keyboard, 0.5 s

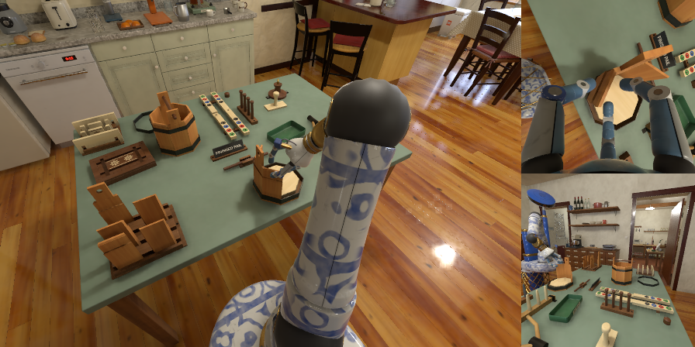R 52 562 564, -58 79 19, 32 1 95, 40, tips 0 -29 147, 24 14 147, -24 14 147. Base. Camera 730, 0 72 69, 100 0 0

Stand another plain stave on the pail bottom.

> a39 r70 s29 q5 j1 z4
